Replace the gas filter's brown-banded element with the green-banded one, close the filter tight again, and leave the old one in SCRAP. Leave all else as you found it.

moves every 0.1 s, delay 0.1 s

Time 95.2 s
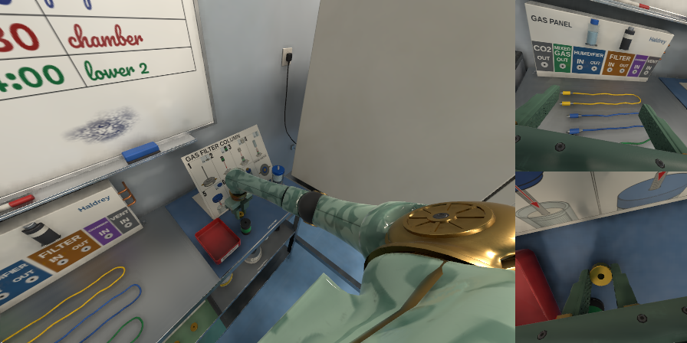C541 R483662363500600500568500573028e540595321 L370615231453532582587500550110e384534152 E463540

R500500500
hold
hold
R501499500500500500514
hold
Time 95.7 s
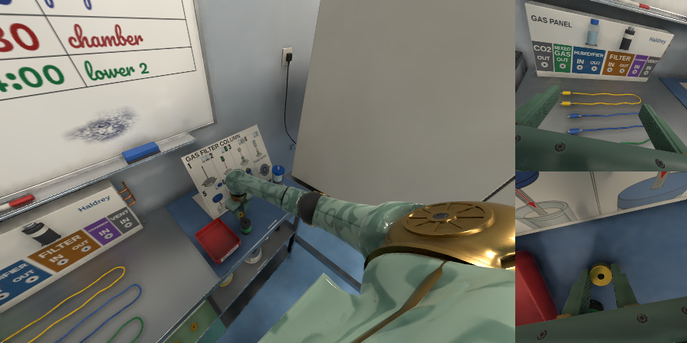C541 R483663363500600500568500573029e540596321 L370615231453532582587500550110e384534152 E463540

R500500500
hold
hold
hold
R501493500
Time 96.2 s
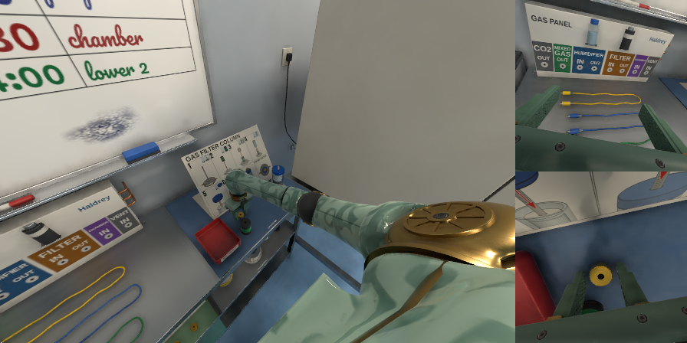C541 R483663364500600500568500573042e540596321 L370615231453532582587500550110e384534152 E463540

R501486500500501500540
R504482502504503502500
R508480504508505504500
R516481508510508506500
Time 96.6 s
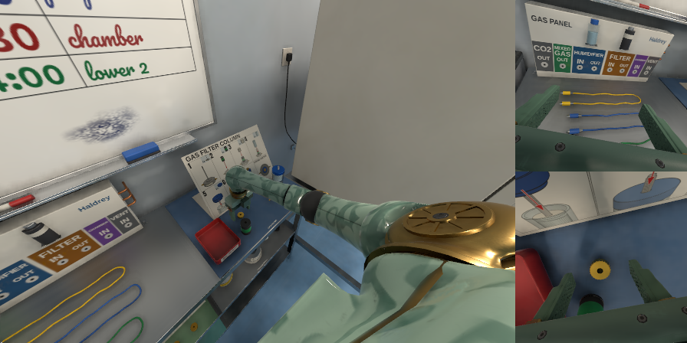C541 R483658364499600502570499572082e543595321 L370615231453532582587500550110e384534152 E463540

R523483510512510507500
R527485512513510507500
R529487513514510507500
R530489514514510508500
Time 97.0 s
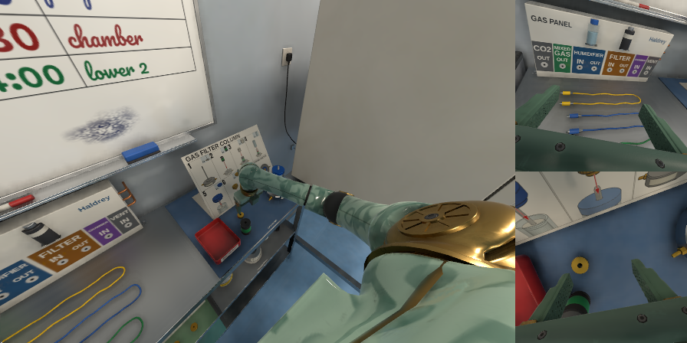C541 R492650368491597521579495561082e560595320 L370615231453532582587500550110e384534152 E463540

R530490514514510508500
R530490514513510507500
R530491515513510507500e532496487
R530491516514510507500
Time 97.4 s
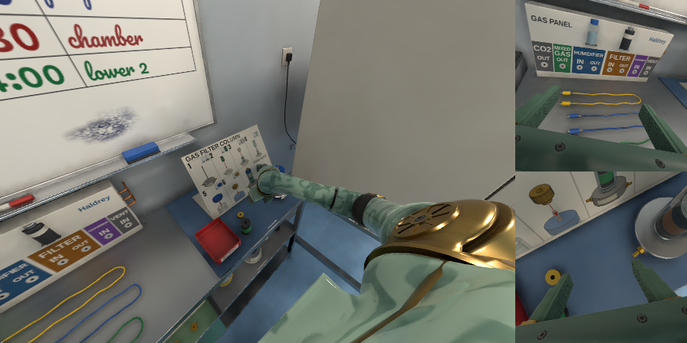C541 R505646374485589542588493547082e577593316 L370615231453532582587500550110e384534152 E463540

R529492516514510507500
R529492518514510508500
R529493519514510508500
R526493522514509507500
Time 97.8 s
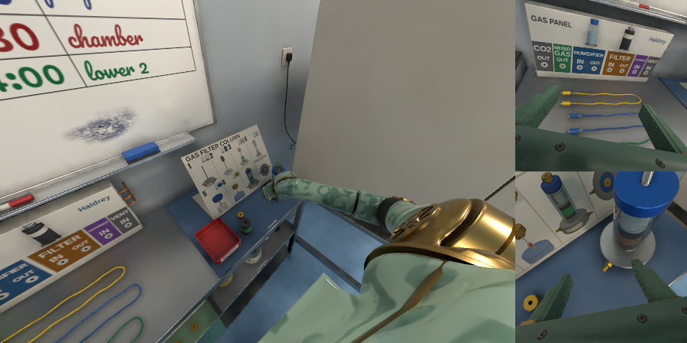C541 R518642381484577562595495531082e589591311 L370615231453532582587500550110e384534152 E463540

R521494524513509506500
R512496525509507504500
R502498525506504503500
R497499526
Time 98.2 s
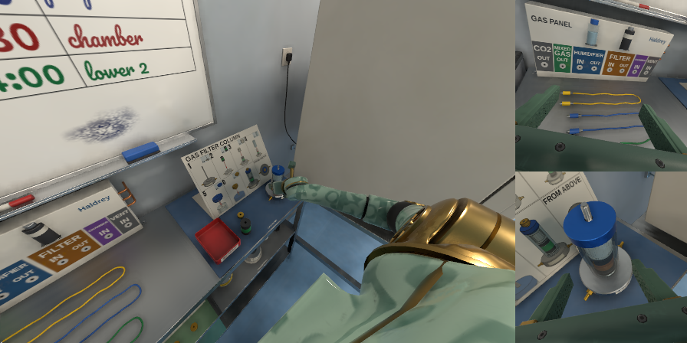C541 R527640391486563576598499519082e592591308 L370615231453532582587500550110e384534152 E463540

R496500525501501500500
R496500521
R496500515
R498499507
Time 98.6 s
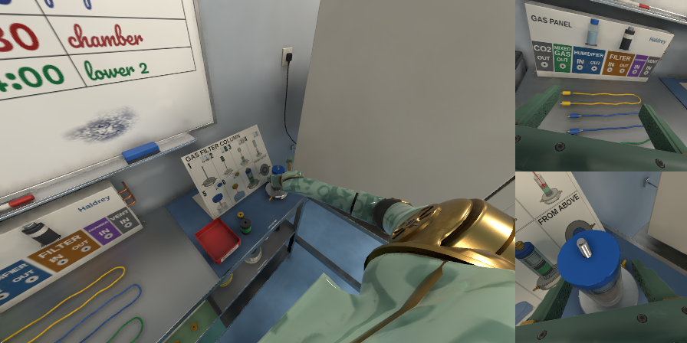C541 R526640402487561578599500516082e586592312 L370615231453532582587500550110e384534152 E463540

R500499502
hold
hold
R499500499
R498500499500500500470
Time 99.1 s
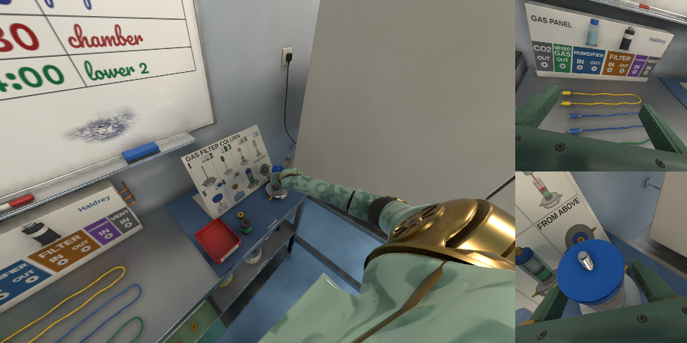C541 R525639404487561578599500516082e584592313 L370615231453532582587500550110e384534152 E463540

hold
hold
hold
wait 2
R500493500
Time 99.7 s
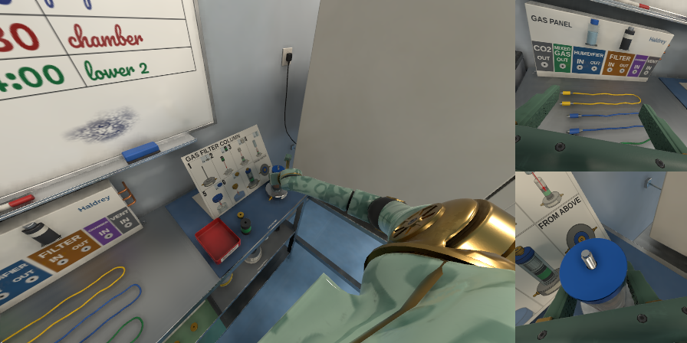C541 R525640404487561578599500517057e584592313 L370615231453532582587500550110e384534152 E463540

R500485500
R500471500e507492503
R500458500
R500449500
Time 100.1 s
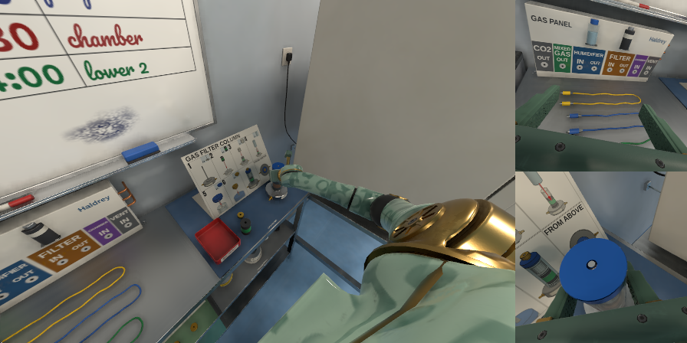C541 R525633404487561578599500516057e586590313 L370615231453532582587500550110e384534152 E463540

R500446500
R500448500
R500452500
R497463498
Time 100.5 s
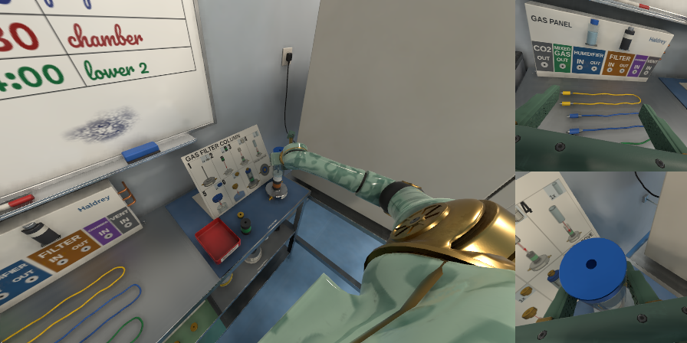C541 R525612404487561578599500517057e590582317 L370614231453532582587500550110e384534152 E463540

R491477494500498500500
R479492487500497500500e490508501
R467505480500495500500e483518499
R462518477501494500500
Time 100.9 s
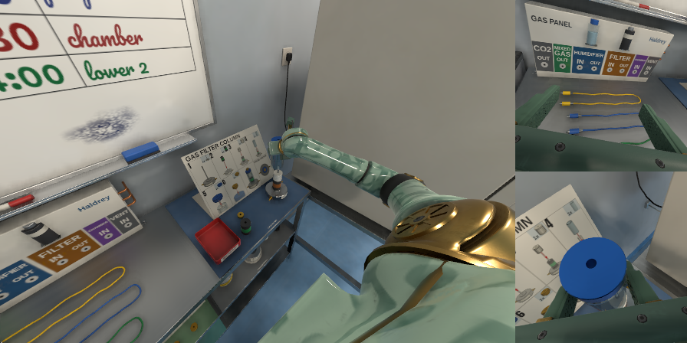C541 R520602401485561578598500519057e588580320 L370615231453532582587500550110e384534152 E463540

R462528476501494501500
R466536478500494501500
R471541481500494500500
R477546484500493500500
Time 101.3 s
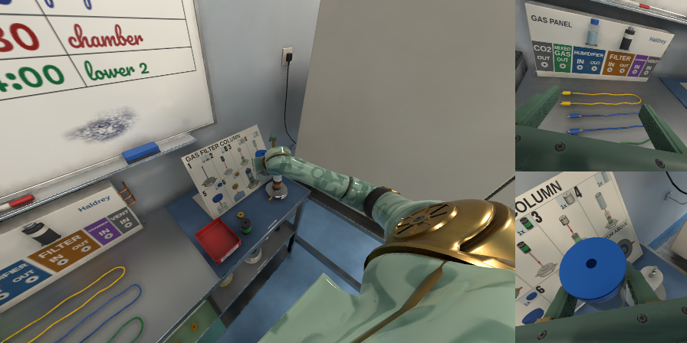C541 R504613391478561576596500528057e580590317 L370615231453532582587500550110e384534152 E463540

R482549487500493500500
R488549491500494500500
R493546494500495500500
R497535497500496500500
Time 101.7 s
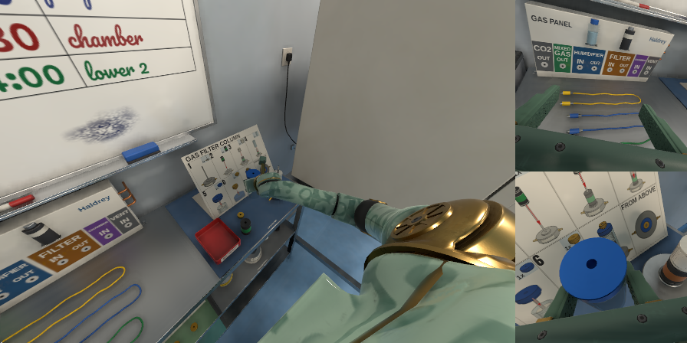C541 R495634386471561574593500536057e576597313 L370615231453532582587500550110e384534152 E463540

R500524498500497500500
R501516499
R501510499
R501504500
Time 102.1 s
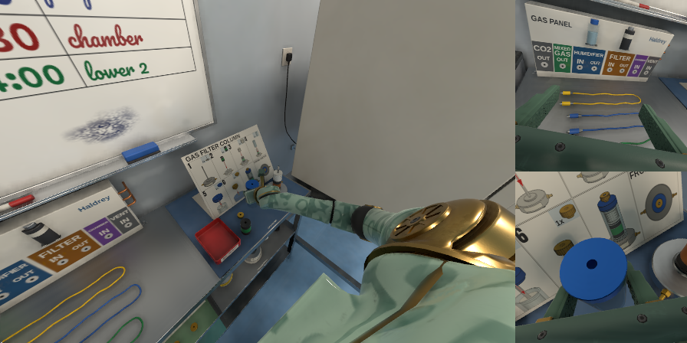C541 R494646385468561573591500540057e574599311 L370615231453532582587500550110e384534152 E463540

R501501500
hold
hold
R501501500500500500525
hold
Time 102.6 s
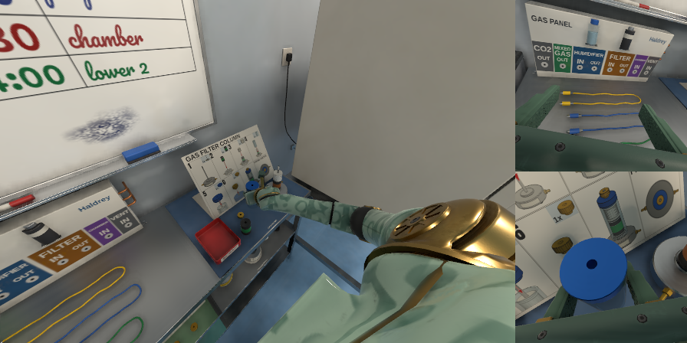C541 R494647385468561573591500540057e574600311 L370615231453532582587500550110e384534152 E463540

hold
hold
hold
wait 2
R502495496
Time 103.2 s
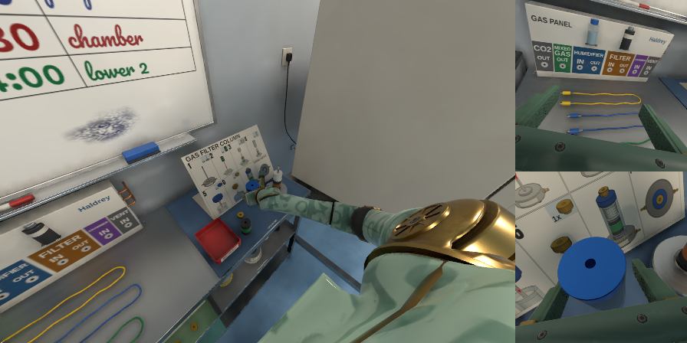C541 R494648385468561573591500540082e574600311 L370615231453532582587500550110e384534152 E463540

R505490490e509501495
R509484481
R513477473500500500478
R517471475500502500500
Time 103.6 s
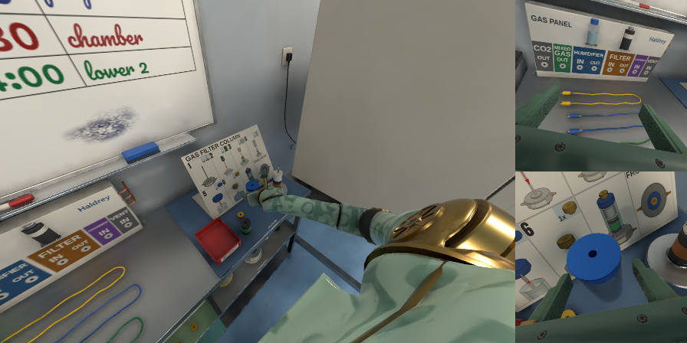C541 R497642379468561573591500541081e578599309 L370615231453532582587500550110e384534152 E463540

R520469482500504500500
R524466498500506500500
R527464514500507500500
R528466526500507500500
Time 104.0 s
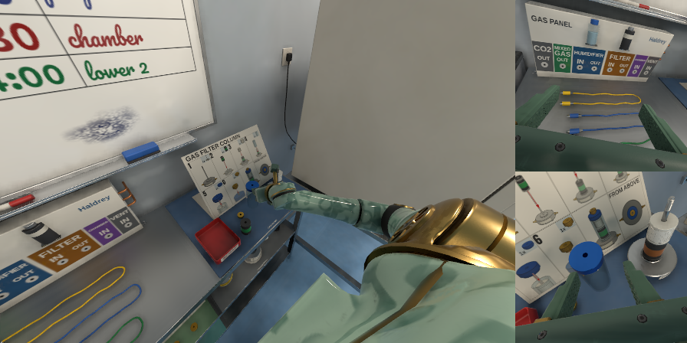C541 R507628374472561575594500535060e589594308 L370615231453532582587500550110e384534153 E463540

R527470534500507500500
R526475539500507500500
R525478541500507500500
R522486541500507500500
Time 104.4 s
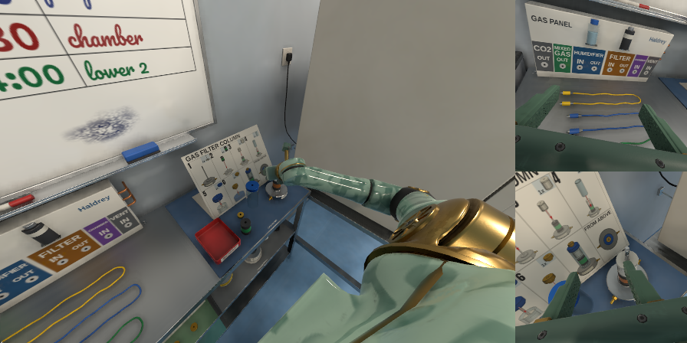C541 R518616389480561577597500525060e593584313 L370615231453532582587500550110e384534152 E463540

R517494537500506500500e490500508
R510502526500504500500
R504506515
R501505506500501500500
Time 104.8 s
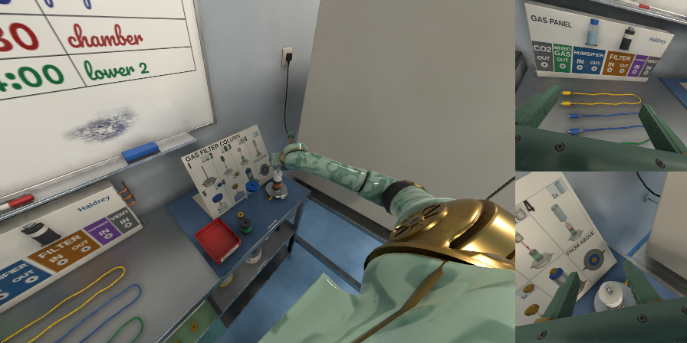C541 R525614403486561578598500517060e590582317 L370615231453532582587500550110e384534152 E463540

hold
hold
R500506499
R500513500
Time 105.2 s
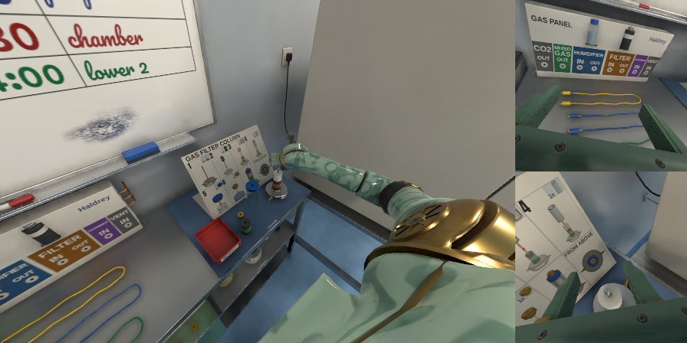C541 R525615404486561578599500517060e589583317 L370615231453532582587500550110e384534152 E463540

R500524500
R500533499
R500535499501500500500
R501533499
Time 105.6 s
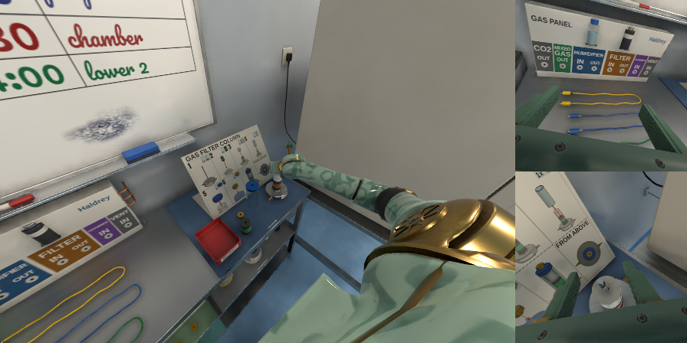C541 R525627404487561578599500517060e588587315 L370615231453532582587500550110e384534152 E463540

R501525499
R500515499
R500507499
hold
